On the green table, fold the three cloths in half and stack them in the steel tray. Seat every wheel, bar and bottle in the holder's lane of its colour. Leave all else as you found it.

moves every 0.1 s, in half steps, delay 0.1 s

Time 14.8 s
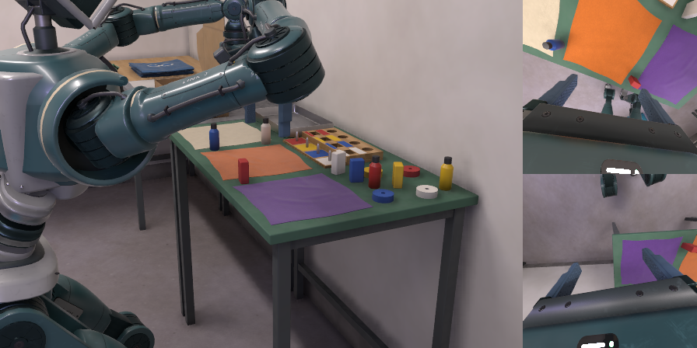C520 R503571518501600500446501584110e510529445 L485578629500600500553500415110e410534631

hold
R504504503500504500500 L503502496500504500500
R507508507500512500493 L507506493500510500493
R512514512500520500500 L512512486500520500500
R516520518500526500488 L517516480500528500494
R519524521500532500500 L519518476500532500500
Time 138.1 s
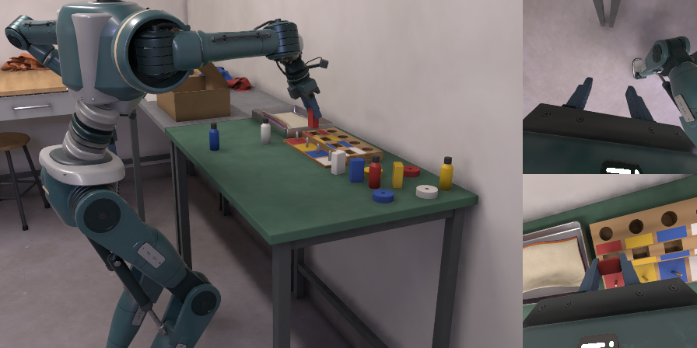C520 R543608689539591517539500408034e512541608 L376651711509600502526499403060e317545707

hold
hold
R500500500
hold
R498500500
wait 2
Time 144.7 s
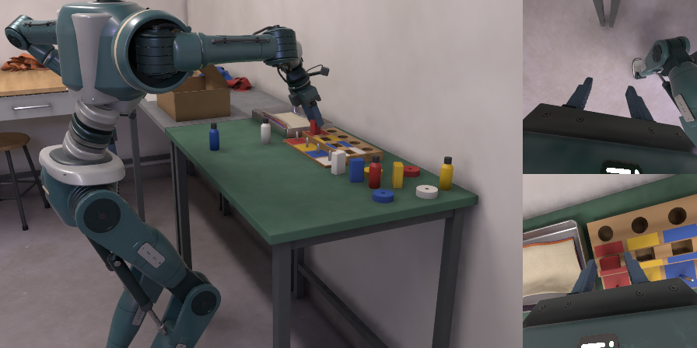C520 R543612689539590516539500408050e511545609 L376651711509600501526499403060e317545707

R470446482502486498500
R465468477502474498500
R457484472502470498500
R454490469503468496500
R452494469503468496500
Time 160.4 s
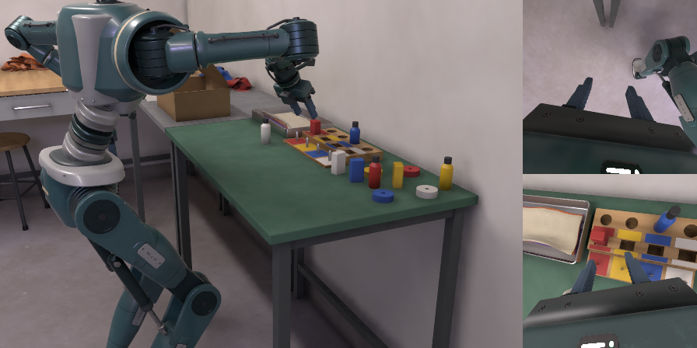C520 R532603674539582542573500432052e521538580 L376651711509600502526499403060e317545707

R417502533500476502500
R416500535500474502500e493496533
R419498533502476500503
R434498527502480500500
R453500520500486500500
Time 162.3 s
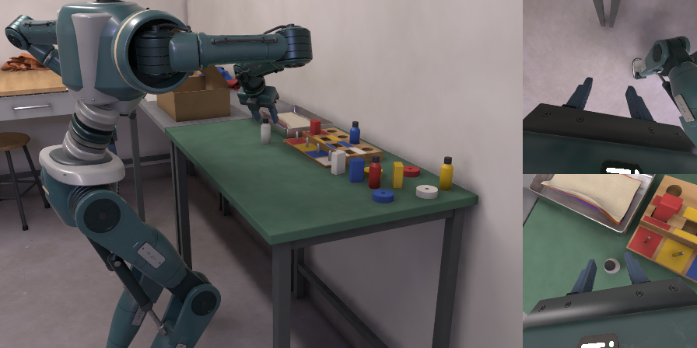C520 R505610685526582551589500454051e519543592 L376651711509600502526499403060e317545708

R498538500500500500500
R500528500
R500518500
R500508500
hold
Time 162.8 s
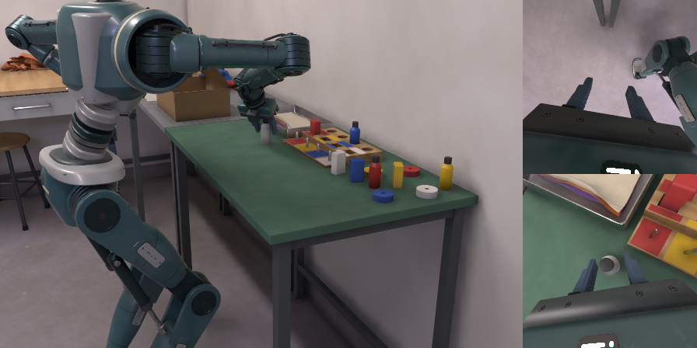C520 R505619685526582551589500455047e518548594 L376651711509600502526499403060e317545708

hold
R500500500500500500496
hold
R500500500500500500496
hold
R500500500500500500496
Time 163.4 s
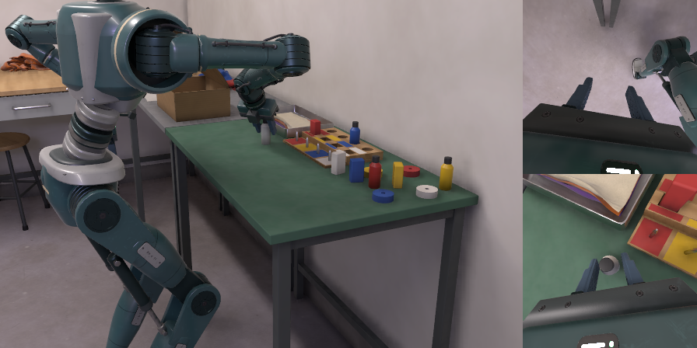C520 R505619685526582551589500455041e518548594 L376651711509600502526499403060e317545708

hold
R500500500500500500496
hold
R500500500500500500496
hold
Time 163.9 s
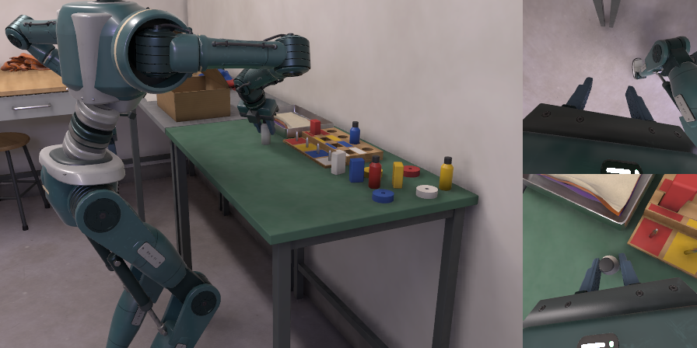C520 R505619685526582551589500455033e518548594 L376651711509600502526499403060e317545708

R500500500500500500496
hold
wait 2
R500482500
R502464498
R509444493e507460491
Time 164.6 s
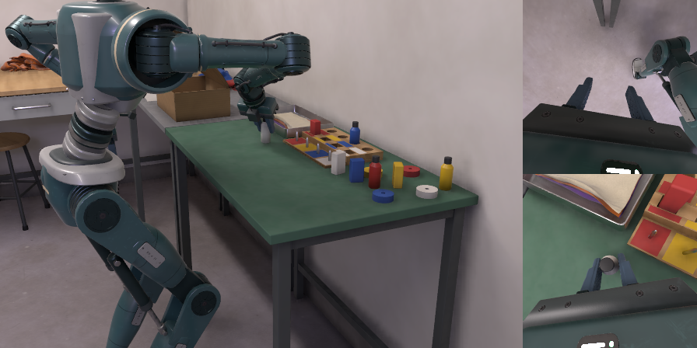C520 R505617685526582551589500455029e518547593 L376651711509600502526499403060e317545708

R518434486500504500500
R535448469500512500500
R553470453498520500500
R562486446498522500500
R562492444500522500500e507488449
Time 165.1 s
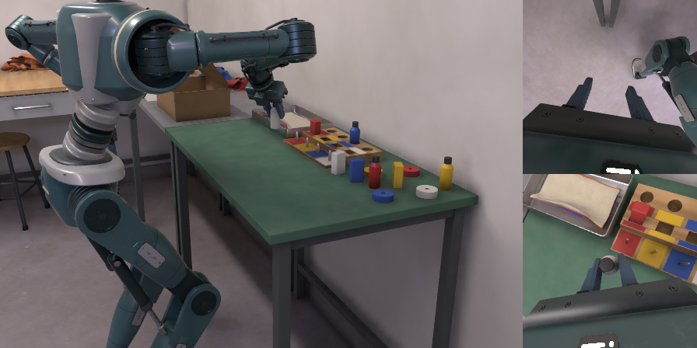C520 R512605679530582549585500447029e521539585 L376651711509600502526499403060e317545708

R565494442500522500500
R564494444500522500500
R564494444500522500500
R564494444500522500500
R568496449500522500500e499496462
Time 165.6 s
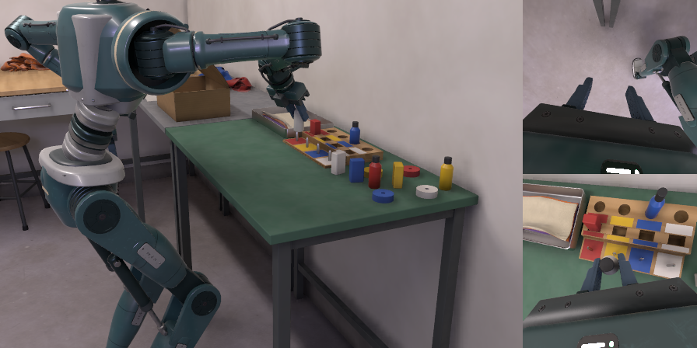C520 R531603662540582541571500430029e522537571 L376651711509600502526499403060e317545707

R573498454500522500500e498492471
R576502462498522500500
R577502468498522498500
R581502471500522498500
R579504471500522500500
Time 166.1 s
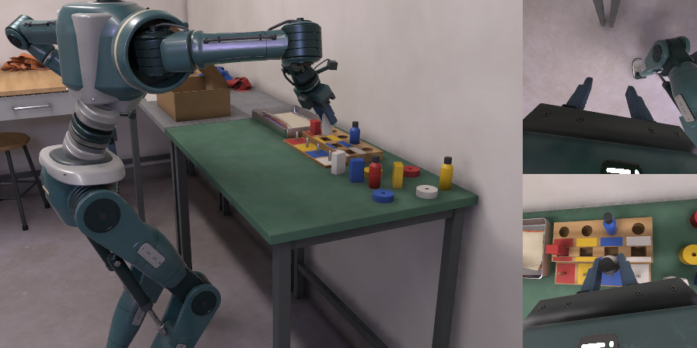C520 R551603651548582531555500417029e522537563 L376651711509600501526499403060e317545708

R579504473500524500500
R578506479500522498500
R578512491500516498500
R572518502e502508531
R552526505500502500500
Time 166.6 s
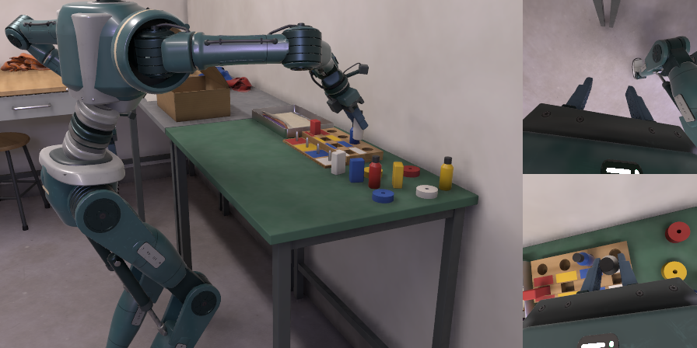C520 R572605646553582522539500408029e522540565 L376651711509600502526499403060e317545708

R527526506
R510518503
hold
hold
hold
hold
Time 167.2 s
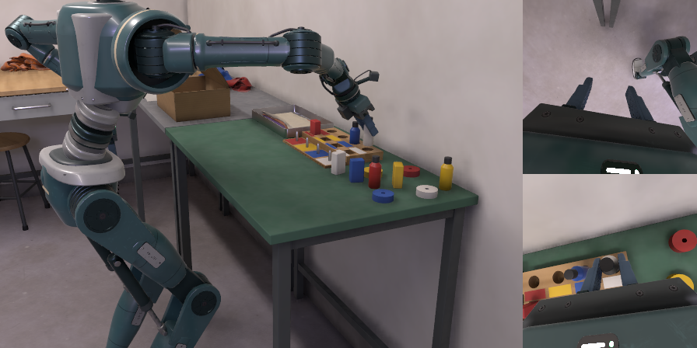C520 R578610647553582522539500408029e522542569 L376651711509600502526499403060e317545708

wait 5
R498506500
R498512500
R498512500
R500506500
R500506500
R500508500
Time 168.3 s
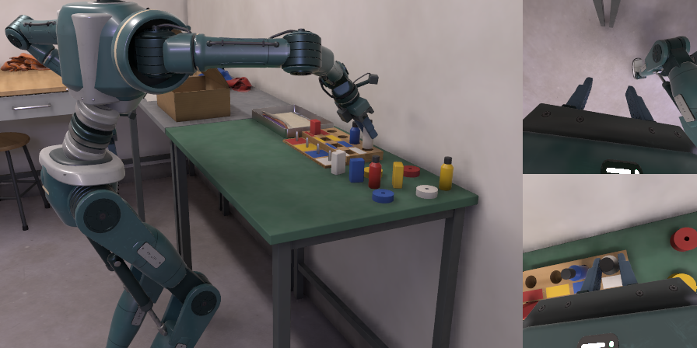C520 R578612647553582522539500408029e522543570 L376651711509600502526499403060e317545708

R500506500
R500504500
hold
hold
hold
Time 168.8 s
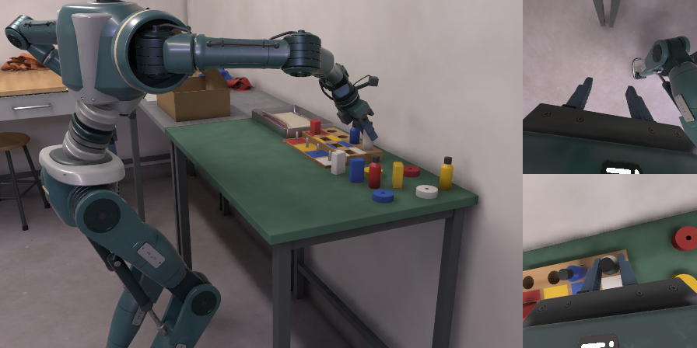C520 R578613647553582522539500408029e522544570 L376651711509600502526499403060e317545708

R498508500
R498514500
R500516500
R502512500
R500512500
R500510500
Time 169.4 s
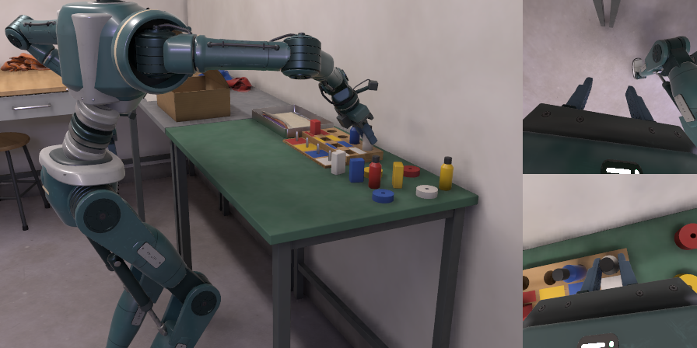C520 R578616647553582522539500408029e522545570 L376651711509600502526499403060e317545708

R500506500
R500504500
hold
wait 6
R500502500500500500517
R500500500
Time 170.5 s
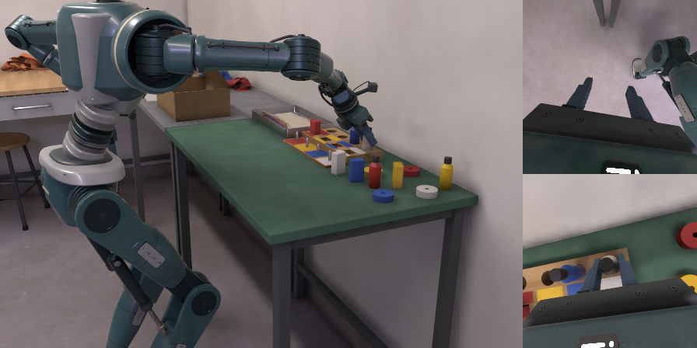C520 R578617647553582522539499408029e522546571 L376651711509600502526499403060e317545708

hold
hold
hold
hold
R496482497
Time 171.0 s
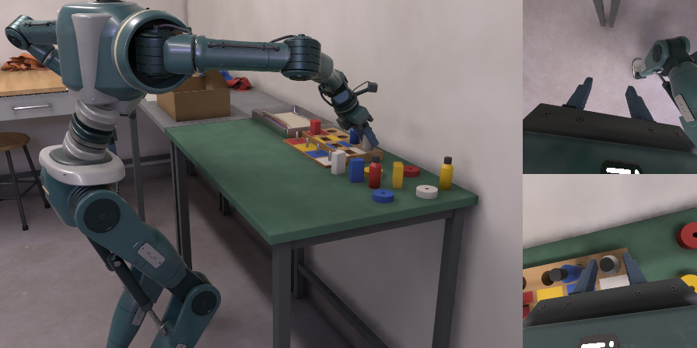C520 R578617647553582522539499408046e522546571 L376651711509600502526499403060e317545708

R493462495
R490440488
R495432477
R514448456500504500500e497470461
R535474436500508502503
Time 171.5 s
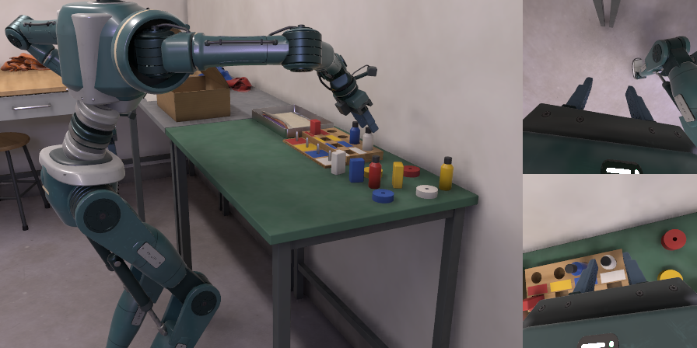C520 R576604643553582522539500408046e522541565 L376651711509600501526499403060e317545708

R546492428500508502500
R550500428500506500500
R548504428500506500500
R549502426500508500500
R549502426500508498500
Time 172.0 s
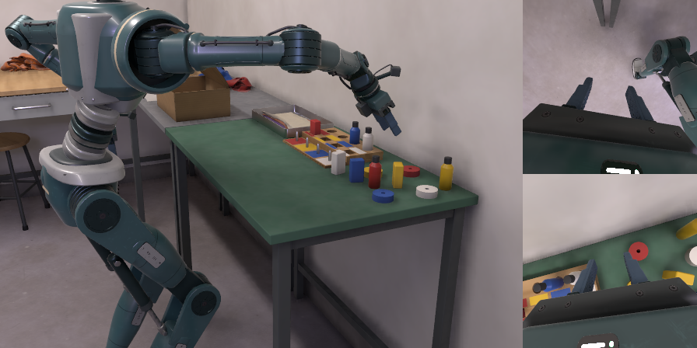C520 R589603624554582518532500405049e521539554 L376651711509600502526499403060e317545708

R548502428500508498503e493500475
R548502428500508500500e493496479
R548500428500508500500
R548502428500506500500
R549504426500506500500
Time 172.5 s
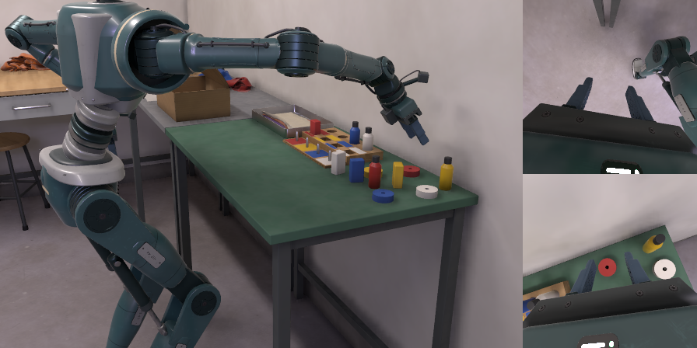C520 R602603604555582515525500403052e519540547 L376651711509600502526499403060e317545708

R548504428500508500500
R546502430500508500503
R536500442500506500500
R528500459500504498500
R515500480
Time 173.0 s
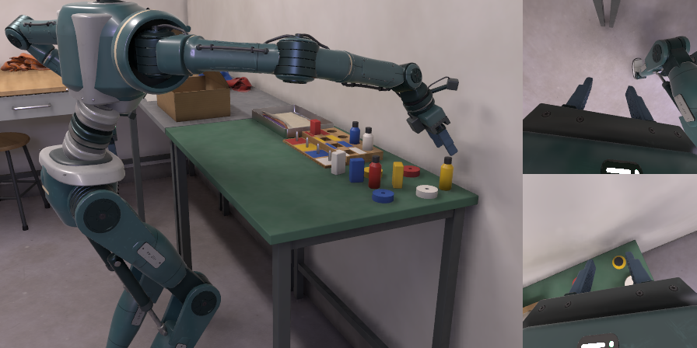C520 R613604586556582512520501402055e519543546 L376651711509600502526499403060e317545707

hold
hold
hold
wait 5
R500518498500500500496
R501536496
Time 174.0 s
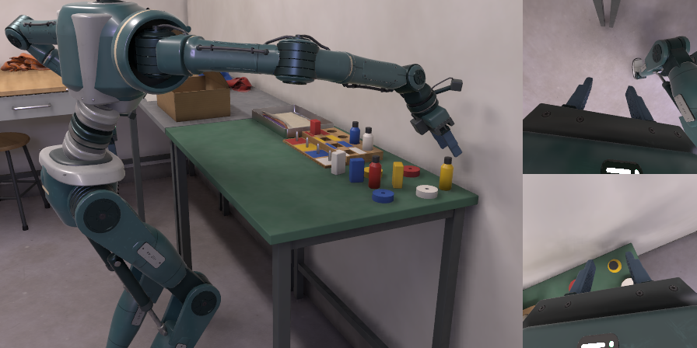C520 R615604585556582511519500402054e519544546 L376651711509600502526499403060e317545707

R503546496500502500496
R500546498
R500544500
R500538500
R500528502
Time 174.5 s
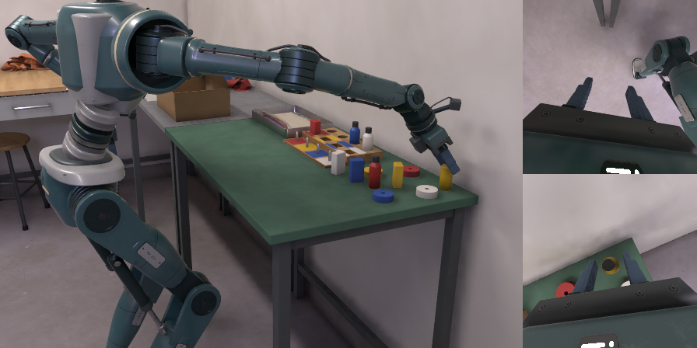C520 R615615584556582511518500402047e519549548 L376651711509600502526499403060e317545707

R500516500
R500508500
hold
hold
hold
R500500498498500502496
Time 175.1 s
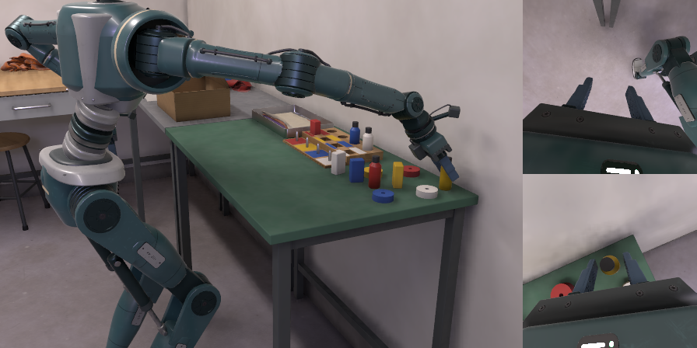C520 R615619584556582511518500402047e519551550 L376651711509600502526499403060e317545707

hold
R500498502500500500500
R500498502500500498496
R500500500
R500500498500500500496
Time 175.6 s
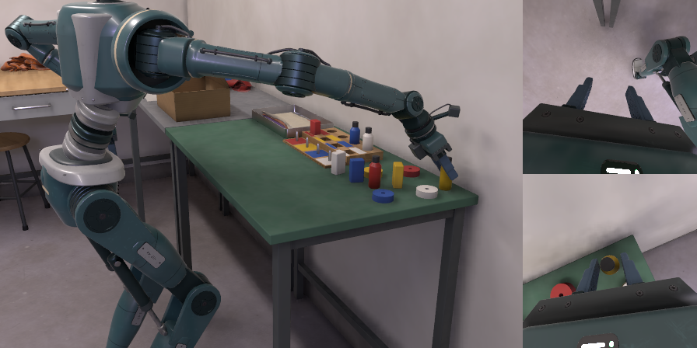C520 R615619584556582510518500402039e519551550 L376651711509600502526499403060e317545707

hold
R500500500500500500496
hold
R500500500500500500496
hold
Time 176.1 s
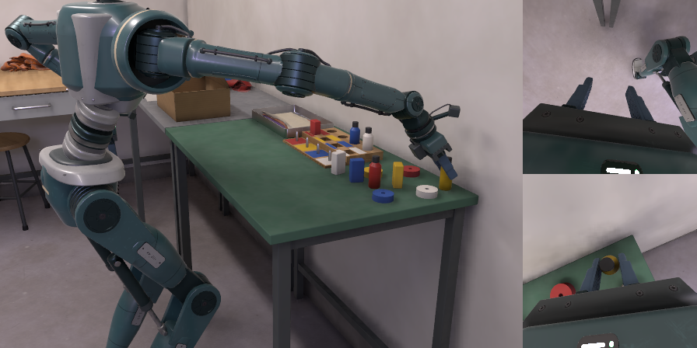C520 R615619584556582510518500402030e519551550 L376651711509600502526499403060e317545707

R500500500500500500496
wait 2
R498482500
R496460499
R493434505
R485424518500498502500e497456481
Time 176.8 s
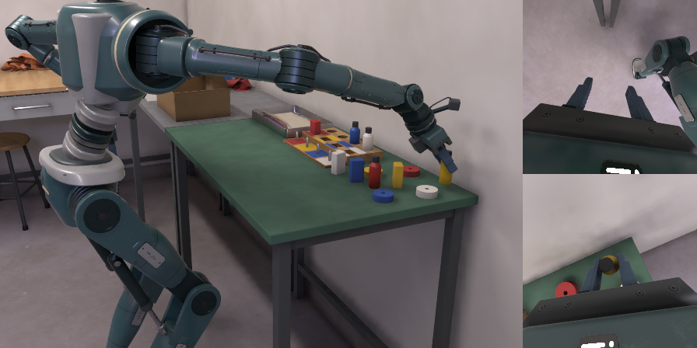C520 R614615584557582510518499402029e519549548 L376651711509600502526499403060e317545707

R472434541500494502500
R461454561500492500500
R456470571500492500500
R455476575502492500500
R453476576502492500500
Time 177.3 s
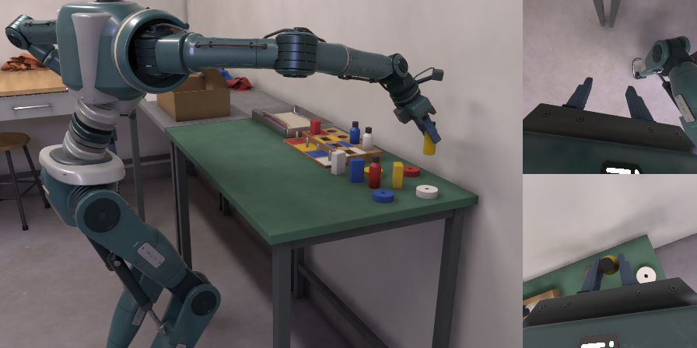C520 R605600598556582513524500403029e518540545 L376651711509600502526499403060e317545708

R453476578500492500500
R453476578500492502500
R453476578500492502500e506482527
R453476578500492500500e506482529
R455480578500492500500e507484535
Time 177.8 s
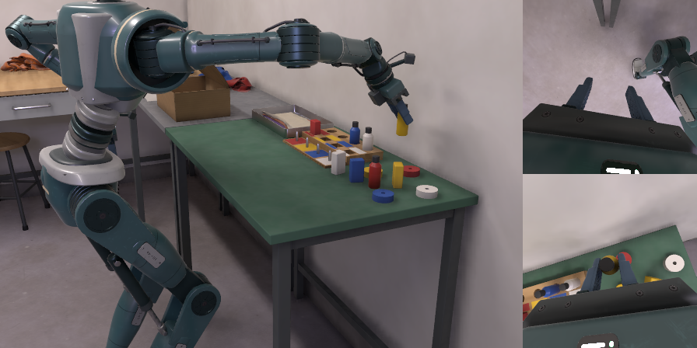C520 R592593619554582518531500405029e519536549 L376651711509600502526499403060e317545708

R456486581500494500500
R458492581500494500500
R460496583500494500500
R462500584502494500500
R462500584
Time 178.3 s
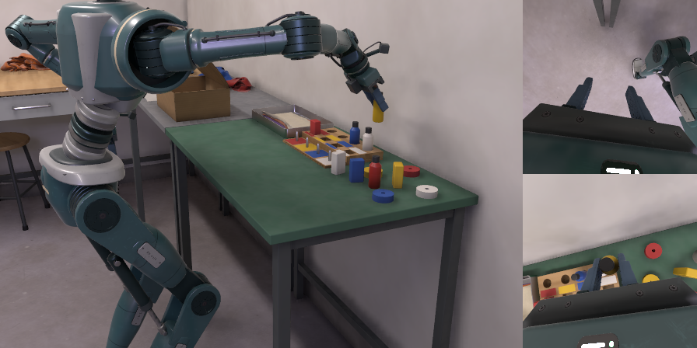C520 R581590641553582521537500407029e521534561 L376651711509600502526499403060e317545708

R462500584500496500500e501496567
R462500584500494500500e497492566
R462498584500494500500
R462498584500494500500
R460504583
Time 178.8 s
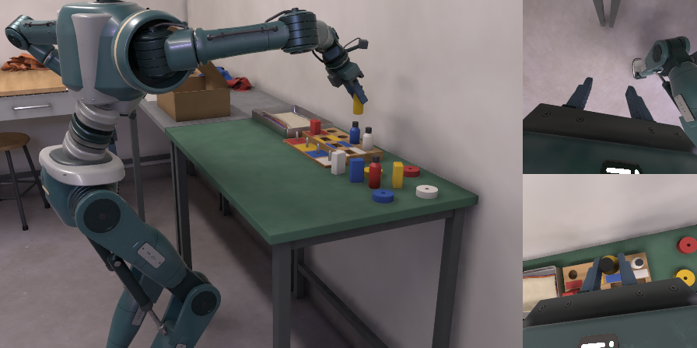C520 R571590664552582523541500409029e521533579 L376651711509600502526499403060e317545708

R465520574500496500500
R471540563
R483564538502498500500
R494578513
R500572500
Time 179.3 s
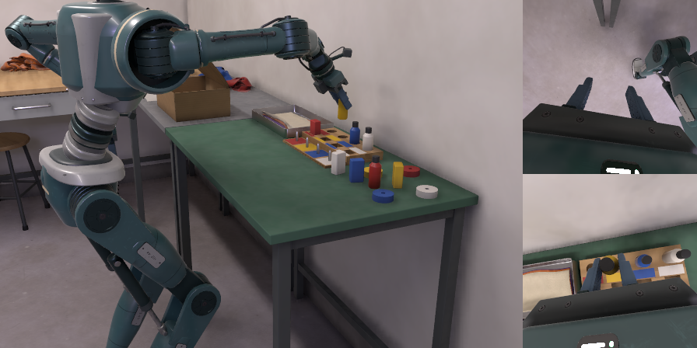C520 R564598679551582524543500410029e518538595 L376651711509600501526499403060e317545708

R500552500
R500526500
hold
hold
hold
hold
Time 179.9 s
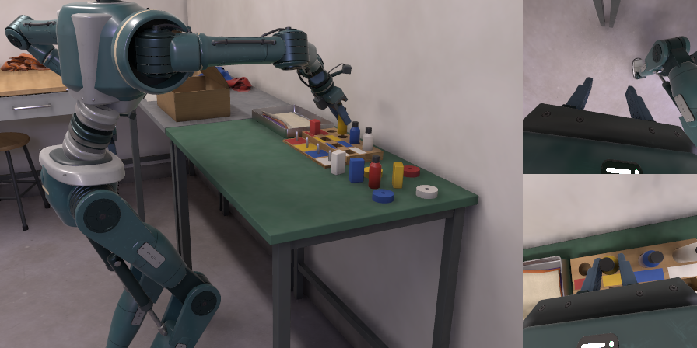C520 R564610679551582525543500410029e517545597 L376651711509600502526499403060e317545708

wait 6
R502504500
R504508501
R502508500
R500506500
R500506500
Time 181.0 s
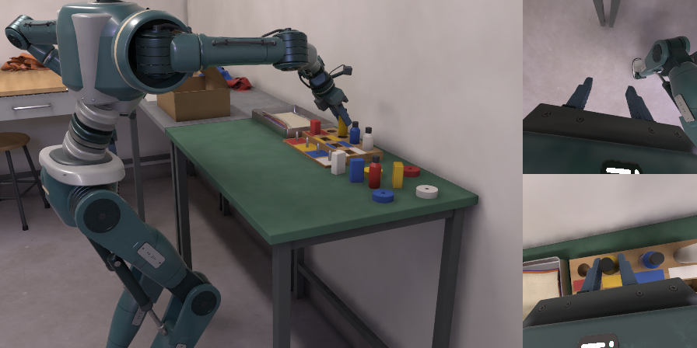C520 R565611679551582525543500410029e517545597 L376651711509600502526499403060e317545708

R500508500
R500508500
hold
hold
R500500500
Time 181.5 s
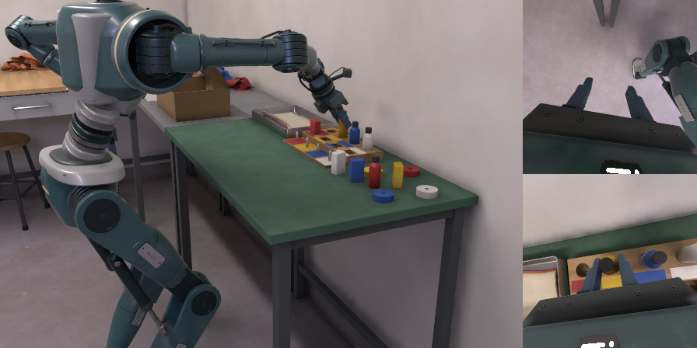C520 R565613679551582525543500410029e517546597 L376651711509600502526499403060e317545708

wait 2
R500506500
R500514500
R500516500
R500514500
R500512498
R500510498
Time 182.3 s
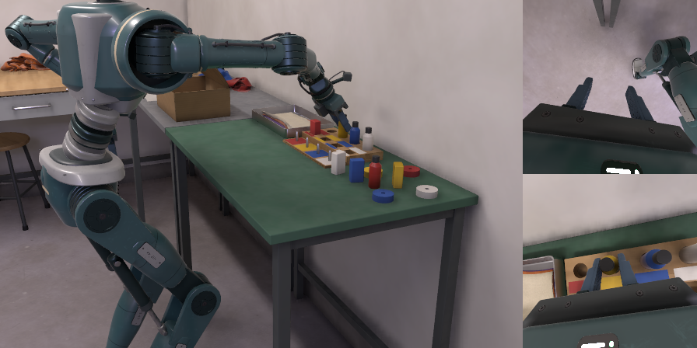C520 R565616679551582525543500410029e517548598 L376651711509600502526499403060e317545708

R500506500
hold
R500504500
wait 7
R500502500500500500517
R500500500
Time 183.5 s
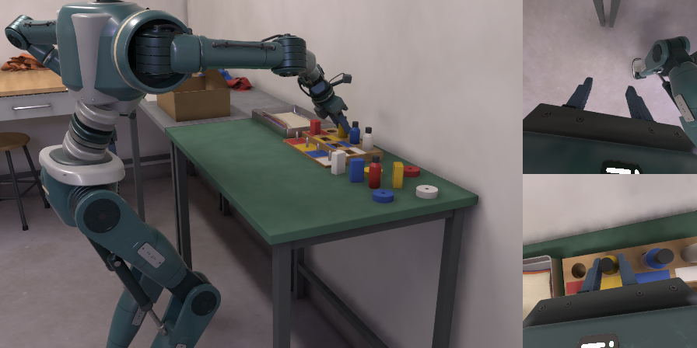C520 R565617679552582525543500410029e517549598 L376651711509600502526499403060e317545708

hold
hold
hold
hold
R494482499
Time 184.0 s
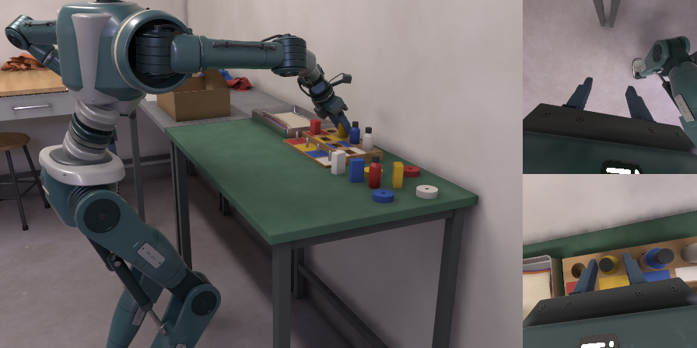C520 R565617679552582525543500410046e517549598 L376651711509600502526499403060e317545708

R489464494e507470491
R484442486
R483434475
R491448452498498502500
R502472430498496502500
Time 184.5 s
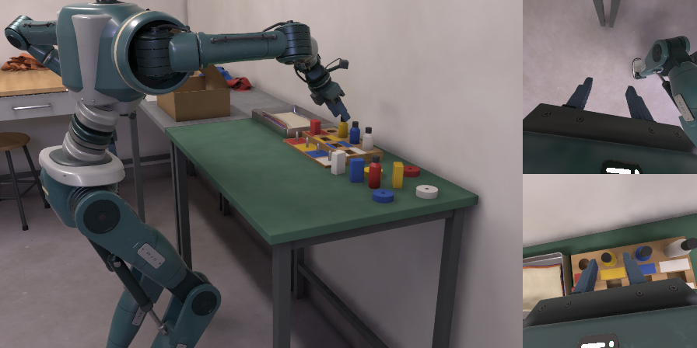C520 R561605675552582525543500410046e519541592 L376651711509600502526499403060e317545707

R509490420500496500500
R511498419500496500500
R512502417500496500500
R514502415500496500503e501492421
R514502415
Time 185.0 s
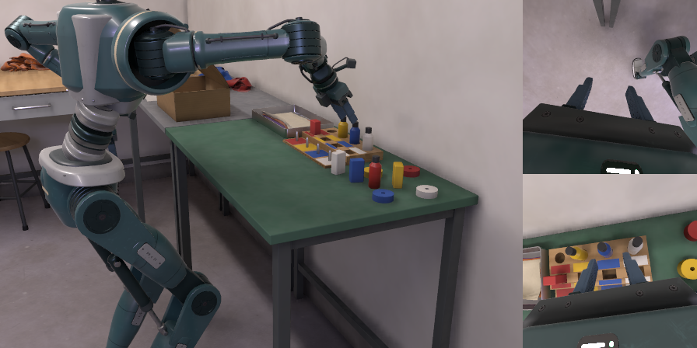C520 R563602653551582527547500412046e522537571 L376651711509600501526499403060e317545707

R514502417500496500500
R514504413
R514502415500496500500
R512502415
R512502415498496500500e474496428
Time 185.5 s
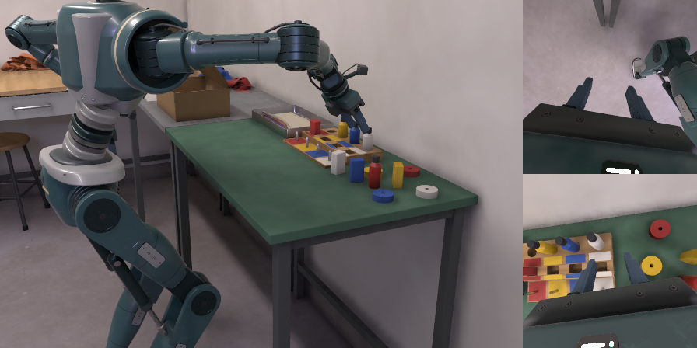C520 R567603630550582529550500413049e519537548 L376651711509600502526499403060e317545708

R514500415
R514500415500498500500
R514502415500496502500
R512502415
R512502415500496500500
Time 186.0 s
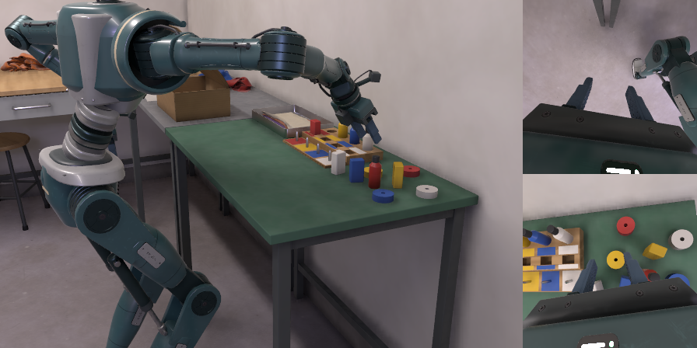C520 R570603607548582530553500415049e511538529 L376651711509600502526499403060e317545707

R512502417
R511500433500498500500
R509500453
R503500478
R501500492
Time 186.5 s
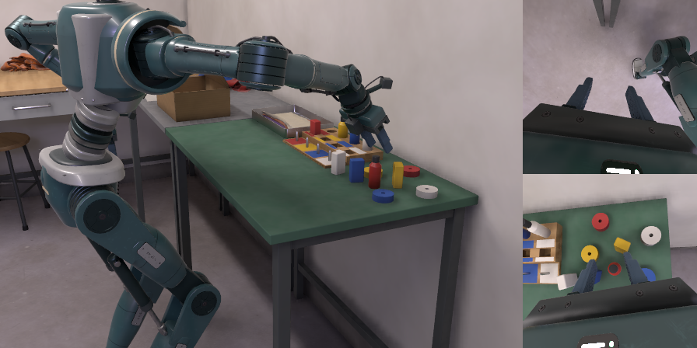C520 R572604590548582531555500416049e502541517 L376651711509600502526499403060e317545707

hold
hold
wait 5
R498520502500500500496
R494538501
R494548499
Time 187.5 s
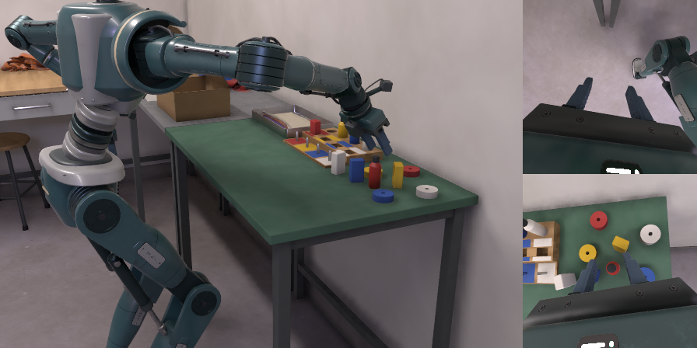C520 R572605590548582531554500416047e501541516 L376651711509600502526499403060e317545707

R494548499500500498496e505502509
R498544500e509500509
R500538500
R500528500
R498518500
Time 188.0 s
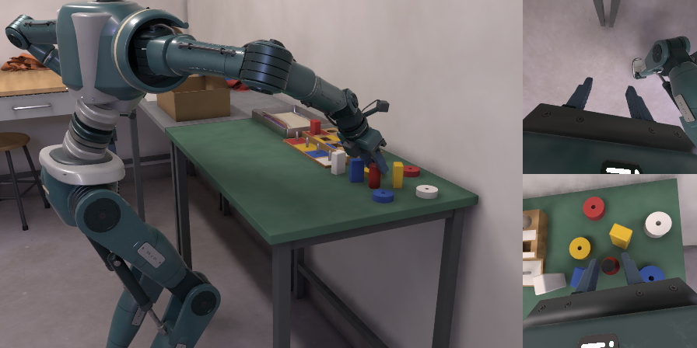C520 R571618590548582531554500416041e503542519 L376651711509600502526499403060e317545708

R498510500
hold
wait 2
R500498500500500500496
hold
hold
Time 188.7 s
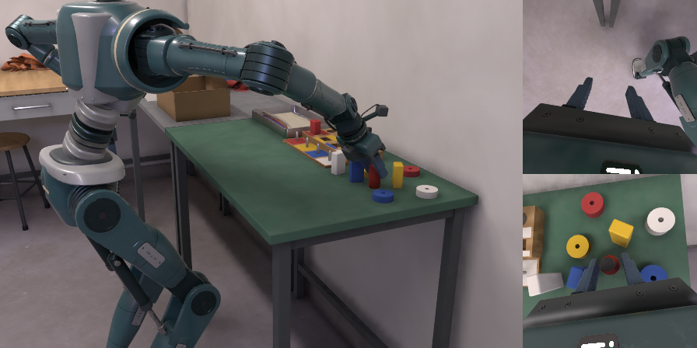C520 R571620590548582531554500416039e504543519 L376651711509600502526499403060e317545708

R500500500500500500496
hold
R500500500500500500496
hold
R500500500500500500496
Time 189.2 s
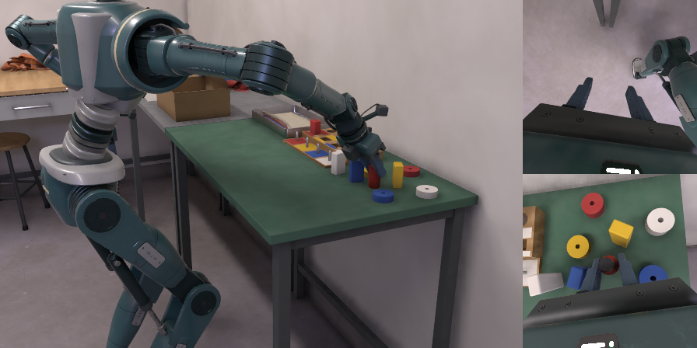C520 R571619590548582531554500416030e504543519 L376651711509600502526499403060e317545708

hold
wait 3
R500482500
R502460500
R502436500
R499420504
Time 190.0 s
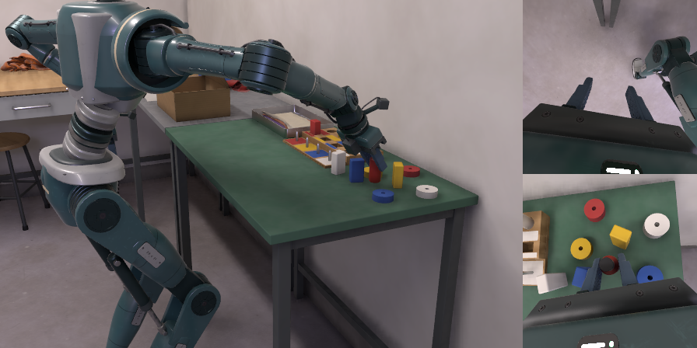C520 R571615589549582531554500416029e503542518 L376651711509600502526499403060e317545708

R496420518
R489430537
R483456560
R479478578500502500500e536478545
R478490586
